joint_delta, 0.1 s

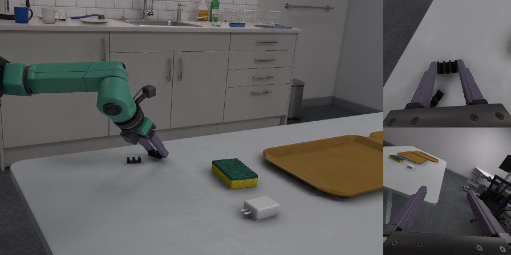R joints -36 14 66 115 -57 84 -92, 300 -352 254, 81 58 -7, 57 -76 31, 80. L joints -13 53 17 97 -162 71 60, 436 537 25, 35 60 -72, 86 -51 0, 39. Torso joints 687. Camera 571 -511 426, -5 95 -30, 100 7 6

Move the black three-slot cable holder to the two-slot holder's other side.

R500500501501501500501500 L428566540541565500524490
